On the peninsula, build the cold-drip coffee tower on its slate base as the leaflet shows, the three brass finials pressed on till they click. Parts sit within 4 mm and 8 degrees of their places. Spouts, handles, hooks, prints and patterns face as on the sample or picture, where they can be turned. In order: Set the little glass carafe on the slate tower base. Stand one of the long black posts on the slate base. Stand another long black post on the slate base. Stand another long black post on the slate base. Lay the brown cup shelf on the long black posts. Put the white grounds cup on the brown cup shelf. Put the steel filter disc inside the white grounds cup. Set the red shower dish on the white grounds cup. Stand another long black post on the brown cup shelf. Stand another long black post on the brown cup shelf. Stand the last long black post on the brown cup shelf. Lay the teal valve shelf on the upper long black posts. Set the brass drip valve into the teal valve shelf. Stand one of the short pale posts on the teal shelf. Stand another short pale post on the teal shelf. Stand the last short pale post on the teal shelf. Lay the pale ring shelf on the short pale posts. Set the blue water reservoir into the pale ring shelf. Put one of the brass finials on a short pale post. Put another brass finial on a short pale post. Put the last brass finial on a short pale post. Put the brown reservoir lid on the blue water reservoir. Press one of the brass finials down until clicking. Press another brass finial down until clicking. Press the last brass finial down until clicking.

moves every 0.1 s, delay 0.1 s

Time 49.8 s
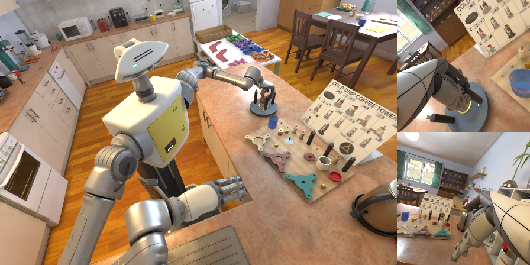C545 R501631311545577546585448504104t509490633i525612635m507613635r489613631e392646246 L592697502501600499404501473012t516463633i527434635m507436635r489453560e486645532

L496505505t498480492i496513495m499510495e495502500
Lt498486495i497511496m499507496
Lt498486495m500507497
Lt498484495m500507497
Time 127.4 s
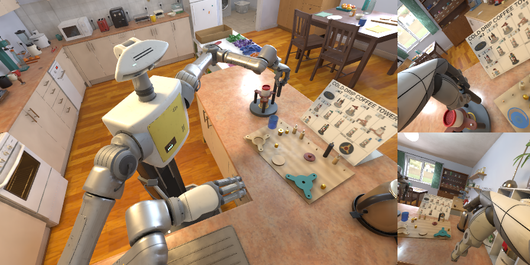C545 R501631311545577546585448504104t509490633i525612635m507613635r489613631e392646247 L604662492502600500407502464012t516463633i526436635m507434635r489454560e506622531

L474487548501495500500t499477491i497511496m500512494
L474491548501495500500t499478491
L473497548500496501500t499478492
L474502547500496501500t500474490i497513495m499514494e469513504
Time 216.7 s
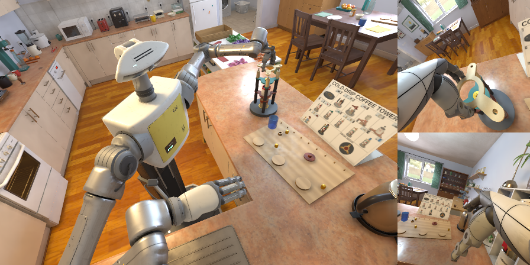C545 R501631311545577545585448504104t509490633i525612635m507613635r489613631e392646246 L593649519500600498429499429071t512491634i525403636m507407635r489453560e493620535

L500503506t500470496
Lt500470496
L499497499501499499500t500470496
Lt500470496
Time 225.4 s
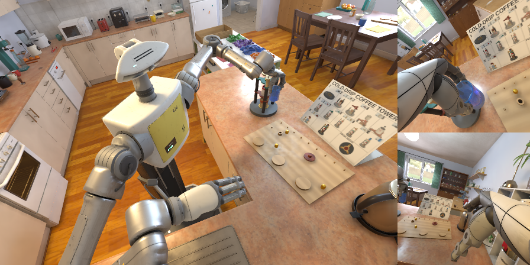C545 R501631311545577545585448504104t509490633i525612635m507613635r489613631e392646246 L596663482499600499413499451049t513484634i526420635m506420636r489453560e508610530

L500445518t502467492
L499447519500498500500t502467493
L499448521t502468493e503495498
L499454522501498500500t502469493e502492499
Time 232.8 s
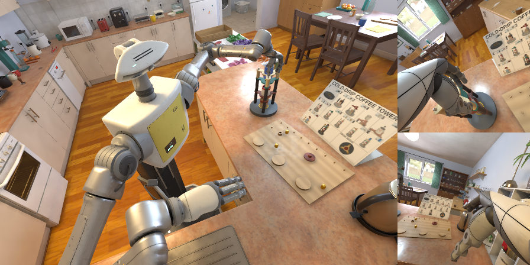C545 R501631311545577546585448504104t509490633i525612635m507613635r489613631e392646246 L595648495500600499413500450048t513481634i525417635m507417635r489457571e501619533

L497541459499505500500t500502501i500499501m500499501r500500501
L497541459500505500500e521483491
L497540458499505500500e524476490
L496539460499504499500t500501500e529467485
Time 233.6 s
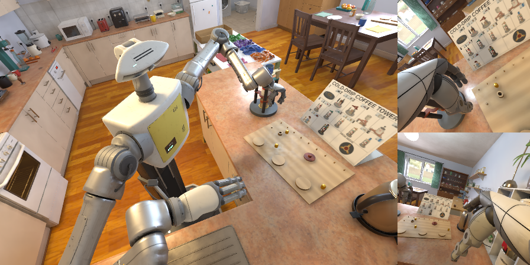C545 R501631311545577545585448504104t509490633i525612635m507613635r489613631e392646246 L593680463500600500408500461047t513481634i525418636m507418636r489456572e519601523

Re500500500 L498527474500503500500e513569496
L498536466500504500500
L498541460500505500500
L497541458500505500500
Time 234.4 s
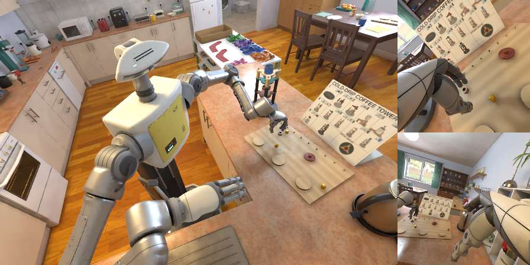C545 R501631311545577545585448504104t509490633i525612635m507613635r489613631e392646246 L592709435500600500404500472047t513481634i525418636m507418636r489456572e531651509

L498524482e504520484
L499516489
L499508495
L499502499
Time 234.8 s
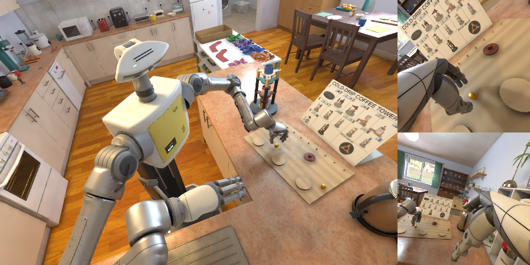C545 R501631311545577545585448504104t509490633i525612635m507613635r489613631e392646246 L591720426500600500403500474047t513481634i525418636m507418636r489456572e532661502

hold
hold
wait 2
L500499501
L500500502
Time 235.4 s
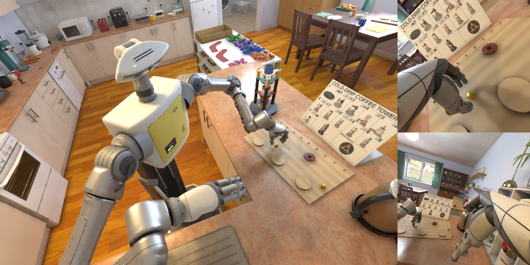C545 R501631311545577546585448504104t509490633i525612635m507613635r489613631e392646246 L591721426500600499403500474047t513481634i525418636m507418636r489456572e532662502

hold
hold
hold
L499505500t501496500i500504500m500504500
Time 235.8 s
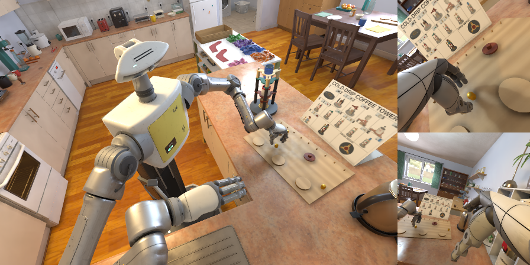C545 R501631311545577546585448504104t509490633i525612635m507613635r489613631e392646246 L591721426500600499403500474047t513481634i525418636m507418636r489456572e532662502

L499512500t501493500i500508500m500507500
L498515500t502490500i500511500m500510500
L498513500t502489500i500511500m500511500
L499510500t502489500
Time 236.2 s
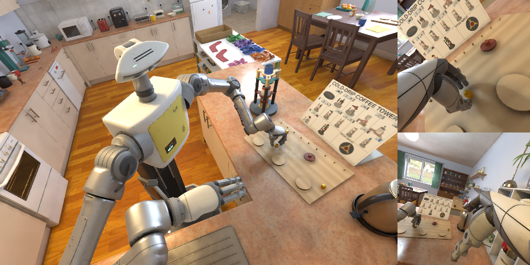C545 R501631311545577546585448504104t509490633i525612635m507613635r489613631e392646246 L591726426500600500403499474030t515473634i525427636m507426636r489456572e531664501

L499507501t501496500i500507500m500506500
L499503501t501497500m500504500
Lt500498499i500504499m500503499r500500499
Lt501491498i499506498m500505498r500500497
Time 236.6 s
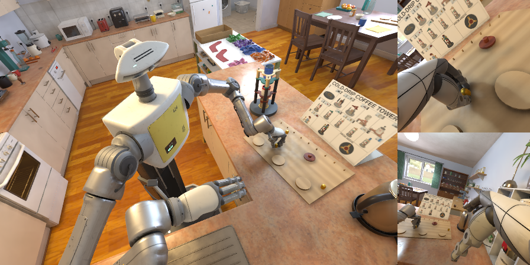C545 R501631311545577546585448504104t509490633i525612635m507613635r489613631e392646246 L591729426500600499403500474015t516466634i525435636m507434636r489456572e530666501

Lt501489497i499506498m500505498
Lt501491497r500500497
Lt501490497i499505498m500504498r500500497
L499498500t500491497r500500497
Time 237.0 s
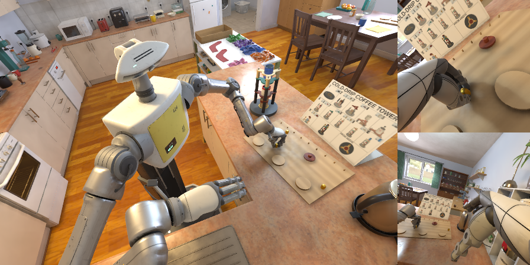C545 R501631311545577546585448504104t509490633i525612635m507613635r489613631e392646246 L591729426500600499403500474012t516463634i525436635m507435635r489456568e530666501

L499493501t500491497m500505498r500500497
L500485502t500489497i499506498m500505498r500500497
L501477508t501487496i499507498m500506497r500499497
L502470515501501500500t501486496m499507497r500499497e504475514
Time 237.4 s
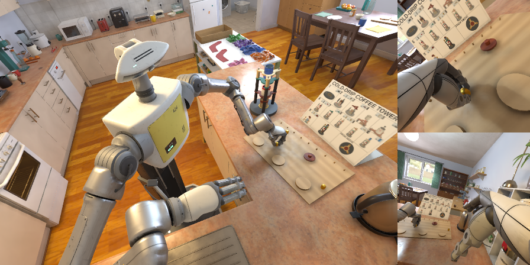C545 R501631311545577546585448504104t509490633i525612635m507613635r489613631e392646246 L591725426500600499403500474011t516463634i525436635m507435635r489456564e531665501

L504464525501504500500t501485495i499508497m499508497r500499497e501461523
L506460532500506500500t501485495r500499498e496450530
L507460537499507500500t501484495i498509497
L507460540499508500500t500485495i498508498r500498499
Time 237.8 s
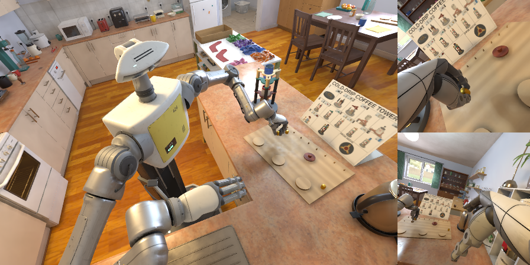C545 R501631311545577546585448504104t509490633i525612635m507613635r489613631e392646246 L594710438500600500402500480010t516463633i526437635m506436635r489455561e530650511

L508461541500508500500t500486496i498507498
L508461540500508500500t500488496i499506498m500506497
L508463539500507500500t499492497i499505498m500504498
L507465537500507500500t499495499i500503499m501503499e490402494
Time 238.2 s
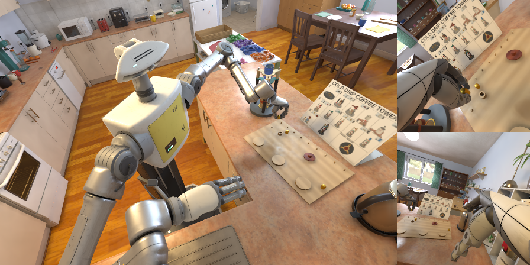C545 R501631311545577546585448504104t509490633i525612635m507613635r489613631e392646246 L598694455500600499400500492010t516463634i525437635m506436635r489453560e523620522

L507468534500507499500t499496499i500502499m501502499e499388471
L506469531500507500500t499493498i499503499m500504498r500501501e501401460
L506468533500507501500t499492497e493430467
L507464538499507500500t499493498m500504499e485453479
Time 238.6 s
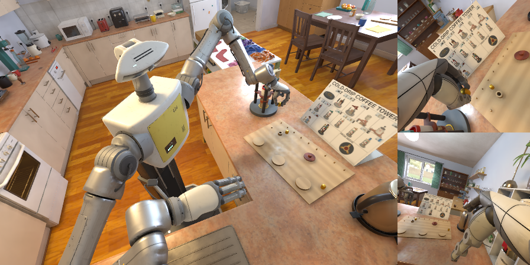C545 R501631311545577546585448504104t509490633i525612635m507613635r489613631e392646246 L601681469500600500400500502011t516464634i526437635m507436635r489454561e521578513

L506463542499508500500t499491498i499504499
L506462544500508500500t500486496i499507498m500507497
L507463543500508500500t500485495i499508497m500508496r500499499
L508463541500508500500t499489496i499506498m500506497
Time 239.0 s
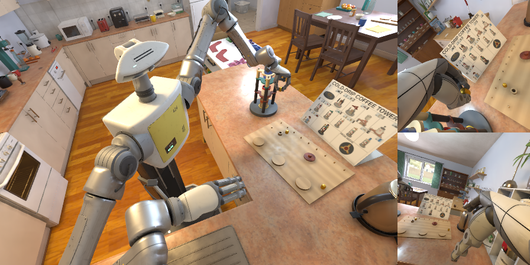C545 R501631311545577546585448504104t509490633i525612635m507613635r489613631e392646246 L605665486500600499401500514011t516463634i526437635m507436635r489454561e514561507

L508463540500508500500t499493498i499504499m500504499
L508464541500508500500t499495499i499502500m500503499
L507467541500508500500t499495499
L507474540500508500500t499496499i500502499m500502499r500501501
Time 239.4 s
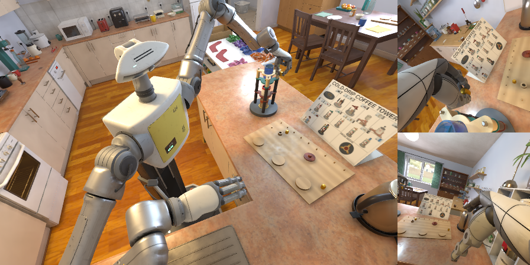C545 R501631311545577546585448504104t509490633i525612635m507613635r489613631e392646246 L609650504500600498403500526012t516464634i526436636m507435635r489453560e511556504

L506485539500508500500t498497499i500501499r500501502
L507498537500507500500t498498499m500501499r500502503
L506507532500505500500t499499499i499500500r500501504
L504509523500503500500t499498499r500501504
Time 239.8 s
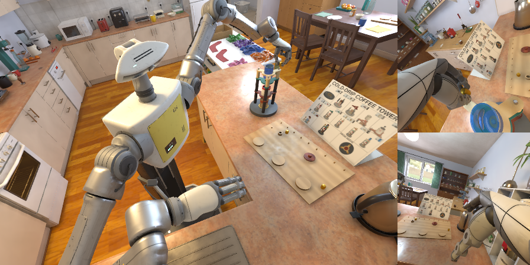C545 R501631311545577546585448504104t509490633i525612635m507613635r489613631e392646246 L612646520499600498407500536013t516464634i526436635m507435635r489455563e514560506

L501507513t499493498i499503499m500504498
L499503505t500487496i499506498m499506497r499500500
Lt501480493i499510497m499509496r500499497
Lt500480493m499509496
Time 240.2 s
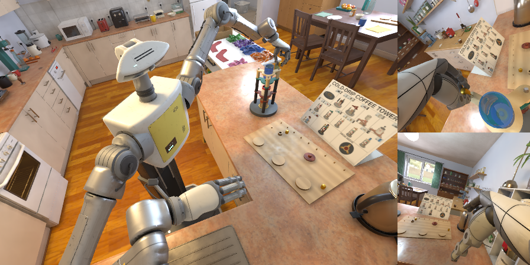C545 R501631311545577545585448504104t509490633i525612635m507613635r489613631e392646246 L613649525499600498408500538011t516463633i526436635m507436634r489455565e516566509

Lt500482494i498510497r500499497
Lt500483494r500499497
Lt500485495i498508497
L498499499t499487495i498507497m500508497
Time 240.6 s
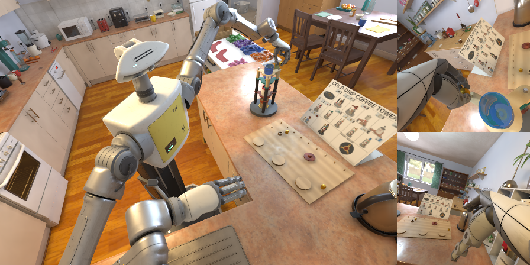C545 R501631311545577545585448504104t509490633i525612635m507613635r489613631e392646246 L613649525499600498407500538010t517462633i526437635m506436634r489454561e516566509

Lt499488497i499506498m500507498
Lt499489497m500506498
Lt499488496
Lt499491497i499505498m500505498
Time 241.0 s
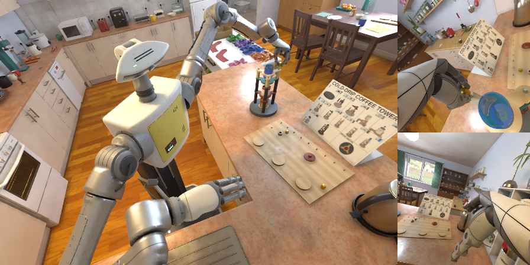C545 R501631311545577545585448504104t509490633i525612635m507613635r489613631e392646246 L613649525499600498407500538010t516463634i526437635m506436635r489453560e516566509

Lt498495498i499502499m501503499
L497500500499500499500t498497499m501502499r500500501
L496502500498500498500t498497499r500501502
L497504500t498493498i499503499m500504498
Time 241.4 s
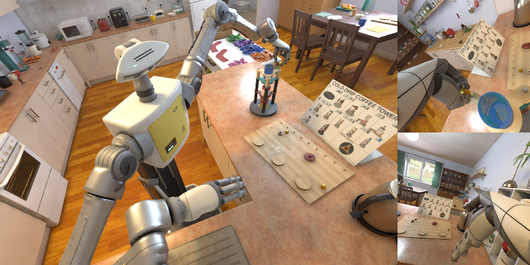C545 R501631311545577545585448504104t509490633i525612635m507613635r489613631e392646246 L613649525500600497407501538012t516464634i526437635m507435635r489454561e516566509

L497505500t499488497i499505499m499506498
L498505500t499486496i499506498m499506497r500499499
L498504499t499487496
L498505499t498490497i499505498m500505498r500499498
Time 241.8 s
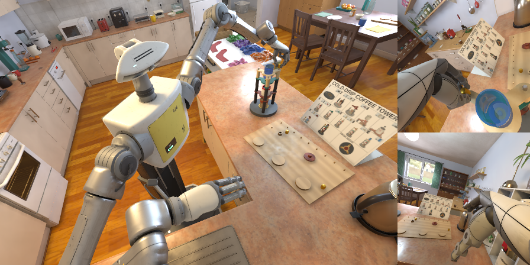C545 R501631311545577545585448504104t509490633i525612635m507613635r489613631e392646246 L613652525501600496407502538010t516463634i526437635m506436635r489454562e516568511

L498506500t498494498i499503499m500503499
L498505500t498494498
L498503500t498495498i499503499
L498501499t498494498
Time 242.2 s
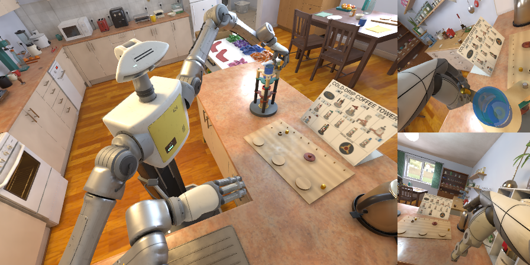C545 R501631311545577545585448504104t509490633i525612635m507613635r489613631e392646246 L613655525501600496407502538011t516463634i526437635m506436635r489453560e516569512

Lt498493498
Lt498489497i499505499m500506498r500500501
Lt499485495i498507498m500508497
Lt499487496m500507497
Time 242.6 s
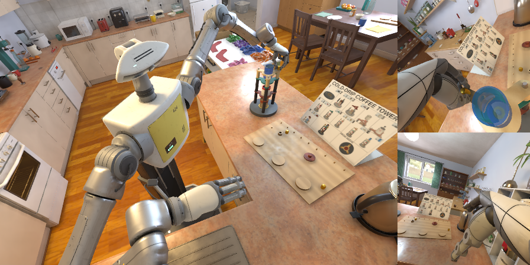C545 R501631311545577545585448504104t509490633i525612635m507613635r489613631e392646246 L613655525501600496407502538011t516463634i526437635m506436635r489453561e516570512

Lt499494498i499503499m500503499r500500499
L498498500t500501500i501500500m500499500r500500499
Li501499500
Lt500501500i500499500m500499500
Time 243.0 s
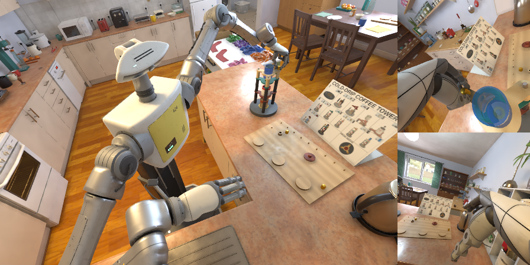C545 R501631311545577545585448504104t509490633i525612635m507613635r489613631e392646246 L613655525501600496407502538012t516464634i526436636m506435635r489453560e516570512

Lt500501500i500498500m500499500
Lt500502500i500497500m500498500
L498497499t499506500i500493500m500493500r500501502
Lt499506500i499493500m500493500r500502505
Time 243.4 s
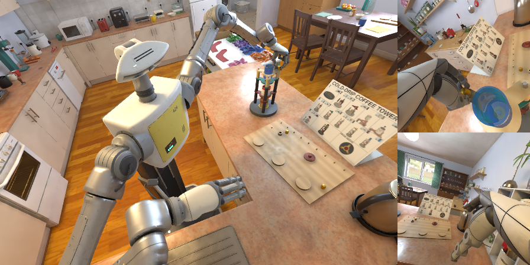C545 R501631311545577545585448504104t509490633i525612635m507613635r489613631e392646246 L613655525501600496407502538017t516466634i526433636m506433635r489453560e516569512

L499493499r500501506
L499489500r500501506
L498485500i500499500r500501506
L497482500
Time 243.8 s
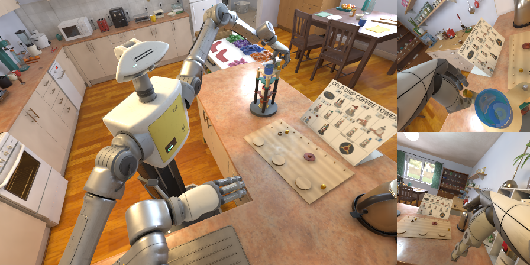C545 R501631311545577545585448504104t509490633i525612635m507613635r489613631e392646246 L613652525501600496407502538028t515471634i525427636m506427635r489455567e516568511

L498482499r500501503
L498486499
L498492499
L498496500
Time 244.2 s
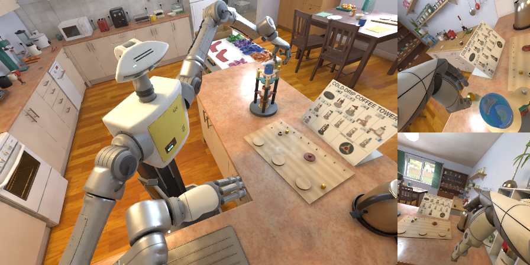C545 R501631311545577545585448504104t509490633i525612635m507613635r489613631e392646246 L613646525501600496407502538029t515471634i525427636m506427635r489457571e515565509

hold
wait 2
L498499499500501500500
L498499497501503499500
L499500494503507499500
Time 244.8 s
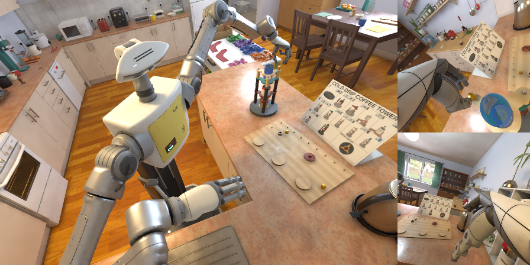C545 R501631311545577545585448504104t509490633i525612635m507613635r489613631e392646246 L613646525501600496408502538029t515471634i525427636m506427635r489457571e515565509

L499502491504511498500
L499503488506515497500
L500503485507520496500
L500503482509524495500
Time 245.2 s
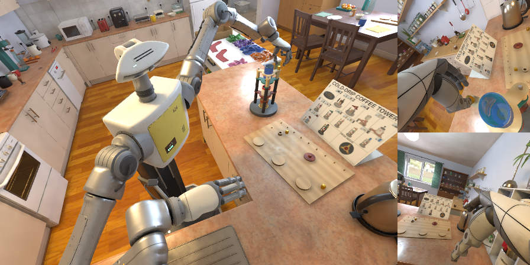C545 R501631311545577545585448504104t509490633i525612635m507613635r489613631e392646246 L613647522504600502415502552029t515471634i525427636m506427635r489457571e515566510

L500504480510528494500
L502503477512532492500
L502503475513536490500
L503502474514539489500
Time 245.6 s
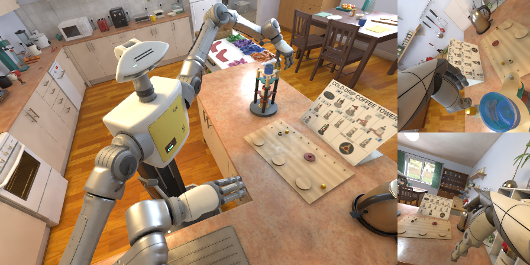C545 R501631311545577545585448504104t509490633i525612635m507613635r489613631e392646246 L615649514516598514442498582029t515471634i525427636m506427635r489457571e516569512

L504500473515542487500
L505499472515544485500
L506497471516547483500
L507495470517549481500
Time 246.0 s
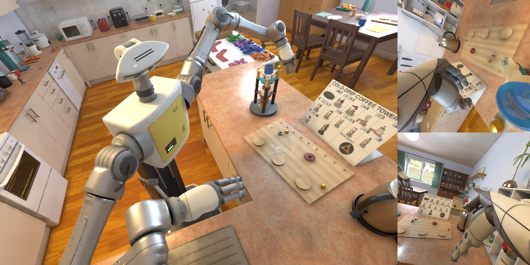C545 R501631311545577545585448504104t509490633i525612635m507613635r489613631e392646246 L618649503544588516498483599029t515471634i525427636m506427635r489457571e517574514

L508493469517550479500
L508490469517552477500
L507488469518553476500
L506487469519554475500
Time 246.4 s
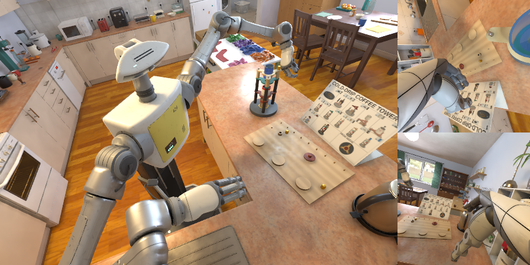C545 R501631311545577545585448504104t509490633i525612635m507613635r489613631e392646246 L624646489573568492553451570029t515471634i525427636m506427635r489457571e519581516

L505486470520554475500
L504484471520553475500
L503484473521553475500
L501484477522551475500
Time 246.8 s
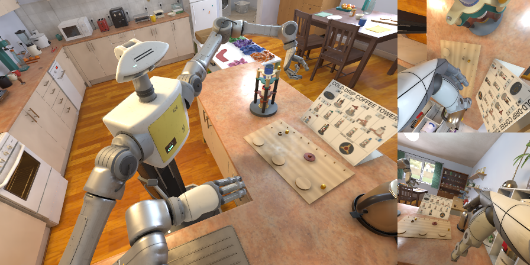C545 R501631311545577545585448504104t509490633i525612635m507613635r489613631e392646246 L627640474571549449558418502029t515471634i525427636m506427635r489457571e523588517

L501484481522550476500e509518500
L500484485523548477500e511520499
L500486490523545478500e512519498
L501486494524543479500e511516497
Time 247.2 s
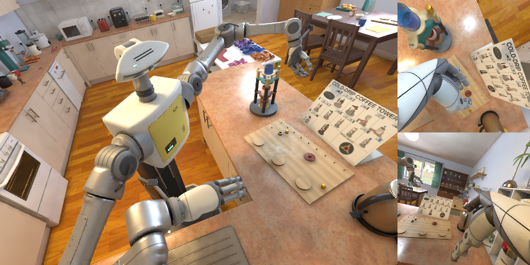C545 R501631311545577545585448504104t509490633i525612635m507613635r489613631e392646246 L627633464534553422498417444029t515471634i525427636m506427635r489457571e528596517

L501486498525540481500e512516496
L501487501525537483500e513516495
L502487505524534485500e511513495
L503487508524531487500e512513494
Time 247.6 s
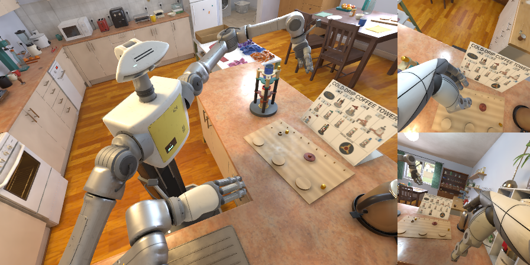C545 R501631311545577545585448504104t509490633i525612635m507613635r489613631e392646246 L627629464509571431448444435029t515471634i525427636m506427635r489457571e531601516

L503487510523528489500e511512494
L503487512522525490500e511511494
L503488513521522492500e509509494
L503489513520519493500e509509494
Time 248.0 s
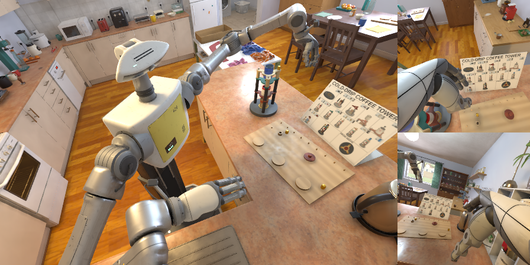C545 R501631311545577545585448504104t509490633i525612635m507613635r489613631e392646246 L629625469498590457416475451029t515471634i525427636m506427635r489457571e535606514

L502489513518516495500e508510494
L501489512516514496500e507507495
L501491512514512497500e507506495
L501492511512509498500e506506495
